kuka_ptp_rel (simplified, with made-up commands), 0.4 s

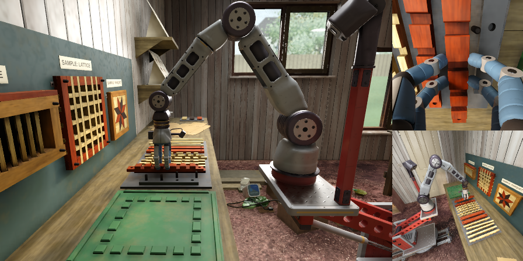R joints 3 28 112 0 40 -95, 794 -23 915, 0 0 -100, -3 100 1, 26, tips 18 -20 146, 18 22 146, -18 22 146, -18 -20 146. Torso joints 395. Camera 657 808 1245, 1 -97 -23, -100 -1 0

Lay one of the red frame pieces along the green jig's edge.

PTP_REL {A1 -1.83, A2 -0.72, A3 -1.23, A4 0.01, A5 1.74, A6 7.97}
GRIP(10.9)
